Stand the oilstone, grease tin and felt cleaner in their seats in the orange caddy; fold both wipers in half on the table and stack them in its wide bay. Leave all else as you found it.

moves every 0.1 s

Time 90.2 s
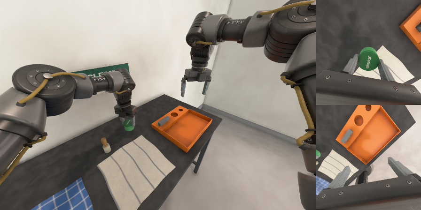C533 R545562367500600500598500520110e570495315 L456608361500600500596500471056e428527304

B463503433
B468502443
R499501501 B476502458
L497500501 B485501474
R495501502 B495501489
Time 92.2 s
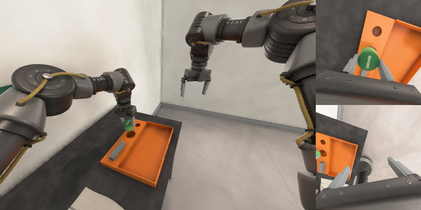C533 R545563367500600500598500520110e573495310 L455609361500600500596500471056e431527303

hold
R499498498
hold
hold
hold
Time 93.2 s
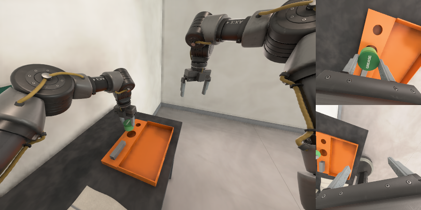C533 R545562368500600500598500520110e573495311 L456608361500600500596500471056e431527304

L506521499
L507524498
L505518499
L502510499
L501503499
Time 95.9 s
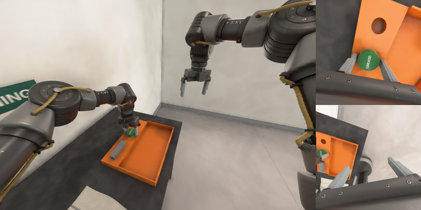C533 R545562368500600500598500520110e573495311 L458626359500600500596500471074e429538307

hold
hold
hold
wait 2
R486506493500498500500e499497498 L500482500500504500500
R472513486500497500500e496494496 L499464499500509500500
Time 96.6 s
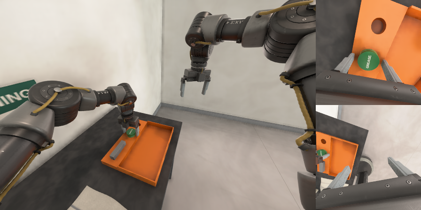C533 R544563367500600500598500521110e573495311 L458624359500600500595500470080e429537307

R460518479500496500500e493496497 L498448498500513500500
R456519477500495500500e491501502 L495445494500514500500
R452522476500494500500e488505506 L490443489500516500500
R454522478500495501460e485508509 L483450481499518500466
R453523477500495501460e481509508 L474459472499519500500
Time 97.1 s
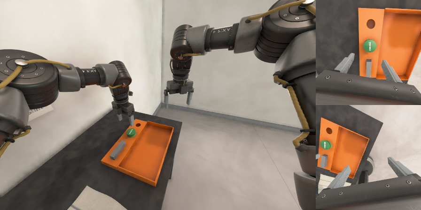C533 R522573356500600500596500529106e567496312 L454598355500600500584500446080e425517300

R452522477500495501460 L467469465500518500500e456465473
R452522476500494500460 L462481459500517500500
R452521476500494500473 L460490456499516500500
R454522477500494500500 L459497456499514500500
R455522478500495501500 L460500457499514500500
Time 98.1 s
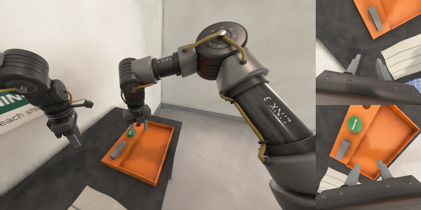C533 R475596333501600500589500546051e533508316 L416588314500600501545501411046e377503267

R457520479500495501500e462523497 L463500459499513500500
R462518481500495501500 L466500463500511500500
R468516484500496501500 L472500469499510501500
R481509490 L484500482499506501500
L494500493
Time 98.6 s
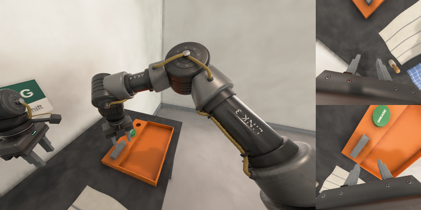C533 R458604324500600500585500552051e518517313 L401588297500600500528500404046e364506250

hold
hold
hold
B500500503
B499500511
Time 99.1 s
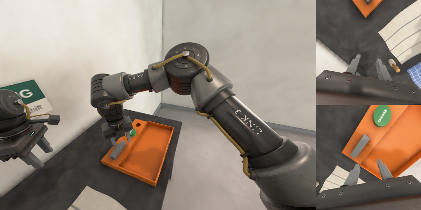C533 R458604324500600500585500552051e517517313 L401588297500600500528500404046e363506250

B498500522
R500500499 L500500499 B497500535
L499500498 B496500547
R498500498 B495500557
L498499498 B494500565
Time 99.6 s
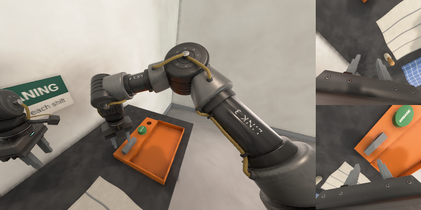C533 R457604324500600500585500552051e517517313 L400588297499600500528500404046e363506250

B493500572
R500499500 B493500579
B493499582
L500500499 B492499584
B492499585
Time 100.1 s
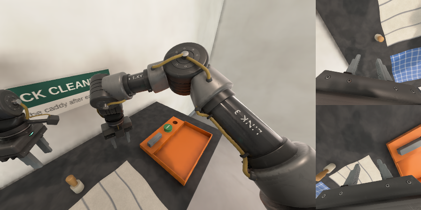C533 R457604324500600500585500552051e517517313 L400588296500600500528500404046e363506249

B492500582
B493500578
B493500573
B494500567
L501500501 B494500557
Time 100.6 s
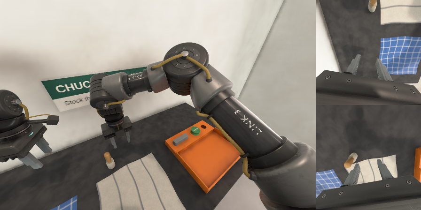C533 R457604324500600500585500552051e517517313 L400588296500600500528500404046e363506249

B495500546
B496500535
R502500501 L502499501 B498500522
R502500501 B499500509
L502500502
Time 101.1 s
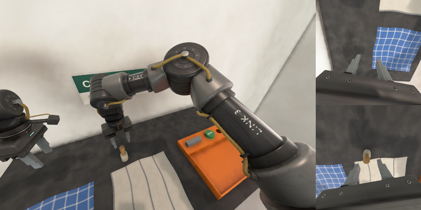C533 R457604324500600500585500552051e517517313 L401588297500600500528500404046e363506250

R502500501
hold
hold
hold
hold
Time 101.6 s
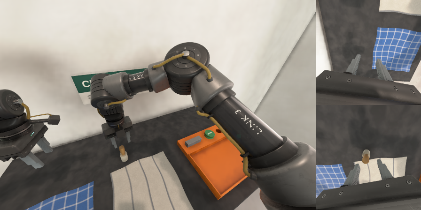C533 R458604324500600500585500552051e517517313 L401588297500600500528500404046e363506250

hold
R497511499
R493522498
R493528498
R496526499e494524507
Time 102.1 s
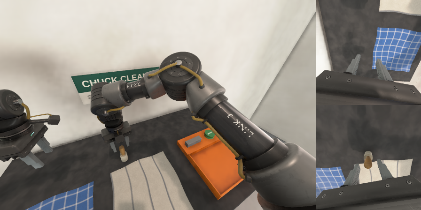C533 R455612324500600500585500552051e515522314 L401588297500600500528500404046e363506250

R500521499e497522508
R501516499500500500460
R501509500501500500460
R500504500500500500460
R500501500500500500500
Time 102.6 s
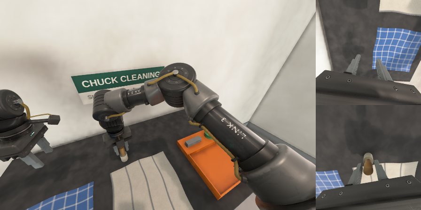C533 R455618324500600500585500552028e514529316 L401588297500600500528500404046e363506250

R500500500500500500465
hold
hold
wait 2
R502483501500497500500
R506466502500494500500
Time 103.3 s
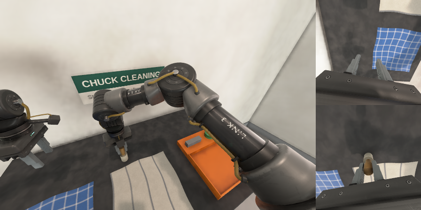C533 R456616324500600500585500553023e514527316 L401588297500600500528500404046e363506250

R521458506500492500500
R537465510500491500500e538469506
R551476515500492500500
R556487516499493500500
R558494517499494499500
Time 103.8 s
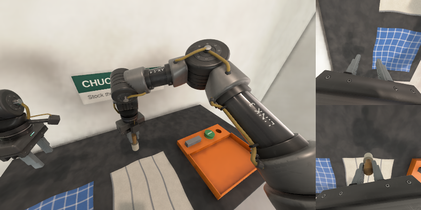C533 R474601329499600500576500564023e533515320 L401588297500600500528500404046e363506250

R558498517500494499500e553493511
R558499517500493499500e553493507
R557499516500493500500e553495505
R557500516500493500500e551497502
R557500517500493500500e550498500
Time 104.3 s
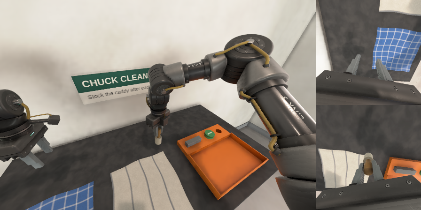C533 R502601338499600500568500573023e560512324 L401588297500600500528500404046e363506250

R558500517499493499500e549499497
R558499517500494499500e548500495
R556500516500494500500e546501492
R556499516500493500500e545501490
R557500516500493500500e542502489
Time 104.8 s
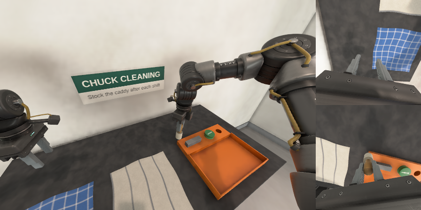C533 R531601346499600500559501581023e585512321 L401588297500600500528500404046e363506250

R558500517500493499500e540503488
R558500517500493499500e537503487
R557500517500493499500e534504486
R556499517501494500500e532504486
R557500517500494500500e529505486
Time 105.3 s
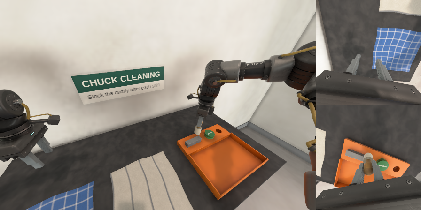C533 R560601355500600500549500587023e604514314 L401588297500600500528500404046e363506250

R558500516500494500500e525504487
R557501516500494499500
R555502516501495499500
R551504516501495499500
R545507514500494499500
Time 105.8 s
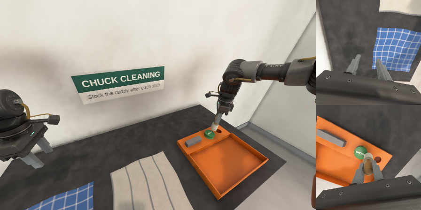C533 R588602363499600500540500592023e614518309 L401588297500600500528500404046e363506250

R535511511500493499500
R520514506500494500500
R509516503501496500500e506513502
R502510501501498500500e505511502
R500504500
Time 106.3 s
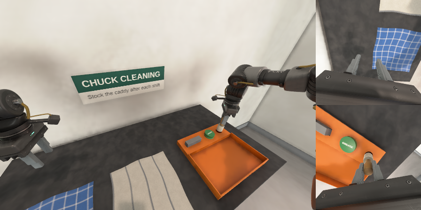C533 R598608366500600500532500595023e617523309 L401588297500600500528500404046e363506250

hold
hold
hold
hold
R501502501
R501503502
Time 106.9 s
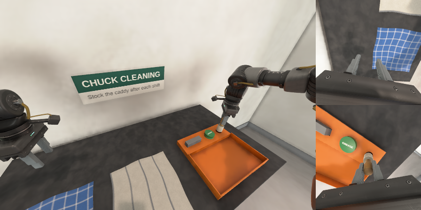C533 R598609366500600500532500595023e618523309 L401588297499600500528500404046e363506250

R501504501
R500504500
R500504500
R500504500
R500504500
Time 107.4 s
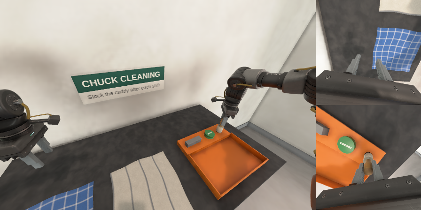C533 R598611367500600500532500595023e618525310 L401588297499600500528500404046e363506250

R500505500
hold
hold
hold
R500505499
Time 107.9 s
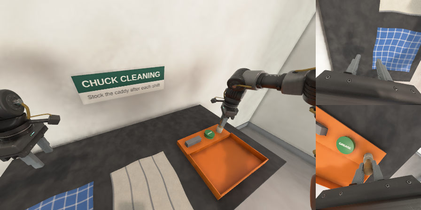C533 R598612367500600500532500595023e618525310 L401588297499600500528500404046e363506250

R500510499
R500512500e502511503
R500510500500500500527e502511503
R500506500e502508502
R500503499
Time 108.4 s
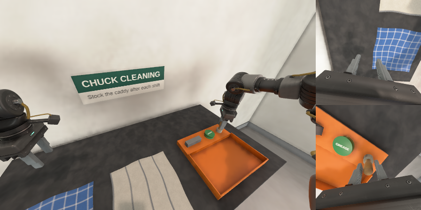C533 R598617366500600500532500595042e619530311 L401588297499600500528500404046e363506250

hold
hold
hold
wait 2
R500482500500498500500 L516506507500501500500
R498464499500495500500 L532512514500503499500
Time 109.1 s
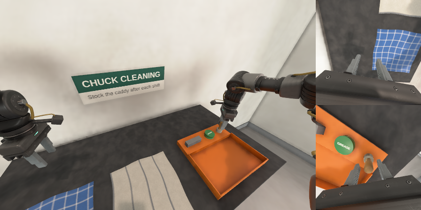C533 R599613366500600500531500595050e619529311 L404590299500600500527500404046e364506252

R491453496500493500500 L546518520500504500500
R482457490499493500500 L550520522500504500500e533500545
R467471482499493500500 L553521523500504500500e538501547
R456487474500493500496 L553520523501504499500e540504544
R450498471500493500500e492486499 L552520523501504499500
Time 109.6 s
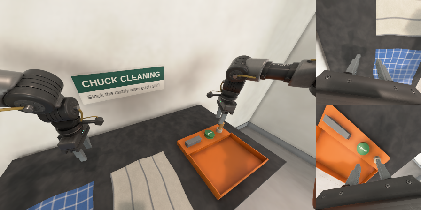C533 R584598358500600501518499598046e617519307 L429600310500600500520500402046e381506274

R449500470500493500500e486483501 L552520523501504499500
R447500470499494500500e483485504 L552520523500504500500
R448501469499494500500e481490507 L552521523500504500500
R448501470499493501500 L553520524501504499500
R450505471499493501500 L553520523501504499500
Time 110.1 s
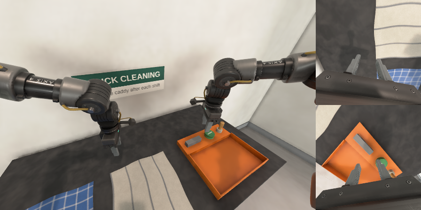C533 R559598344500600501507499600046e609512310 L455610321500600500513500401046e404513292

R459519477499493501500 L552520523501504500500
R472535484499493500500 L552521523501505500500
R487543493500494501500 L551520524501504500500e553518517
R496540497500495501500 L550519523500504500500e552517512
R500525498 L545517520500504500500e549518509
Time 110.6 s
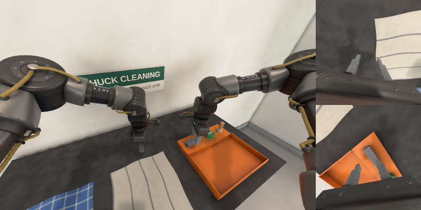C533 R549615338500600500497500600046e601520318 L481620332500600499506499400046e430522302

R500510499 L536514516501503500500e539516505
L520508509
L507503504
hold
hold
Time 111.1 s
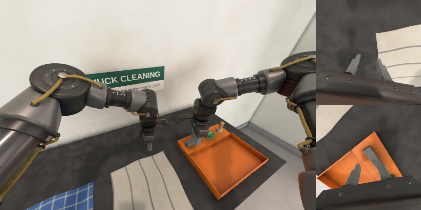C533 R549616338500600500497500600046e602521319 L489623336500600500504500400046e442527304

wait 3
L499500500
hold
L499500500
hold
hold
B496500504
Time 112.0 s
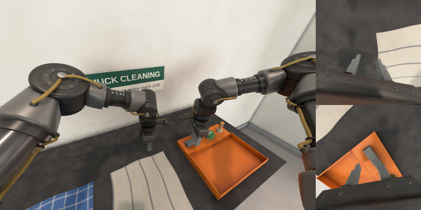C533 R549616338500600500497500600046e601521319 L488623336500600500504500400046e441527304

B486500516
B472499533
R498497497 L498498496 B458498550
L497497495 B446497561
R497497496500499500500 B439496568
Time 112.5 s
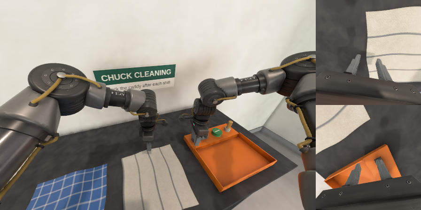C533 R549616338500600500497500600046e601521318 L488623336500600500504500400046e441526303

R500499498500499500500 B437496570
B440496567
B446497560
B456498549
B470499532
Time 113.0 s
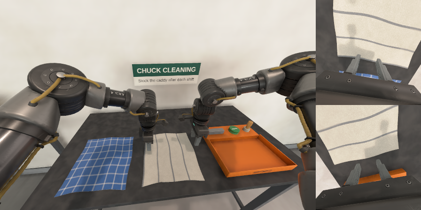C532 R548615339500600500496500600046e601521320 L488623336500600501504501400046e441527305

R501502502 B484499517
L502501503
R502502503
L501501502
hold
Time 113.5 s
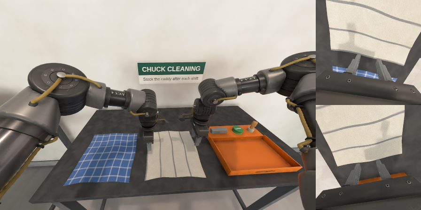C533 R549616338500600500496500600046e601521318 L488623336500600500504500400046e441526303

hold
hold
hold
R502517500 L502509500 B500500500
R503532499500501500500 L504517497
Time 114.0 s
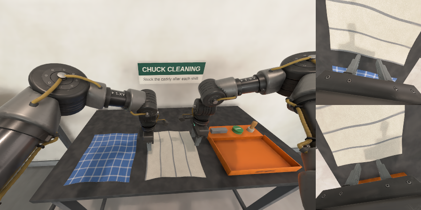C533 R549617338500600500496500600046e601522319 L488624336500600500504500400046e441527304

R504540498 L504521497499501500500
R504536499 L503520498
R503529499 L502519499
R501520500 L501517498
R500512499e497505503 L500511499
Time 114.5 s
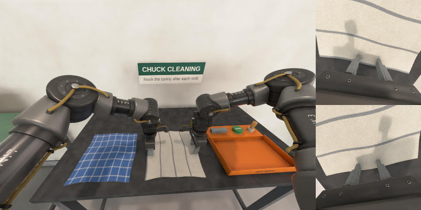C533 R550634337500600500497500600046e601534323 L490634335500600499503499400046e443535306

R499505500500500500489e499499501 L500505500501500500489
L500504500500500500500
R499504500500500500490 L500504500499500500490
R500504500500499500490 L499504501500499500490
R500504500500499500490 L499504501500499500490
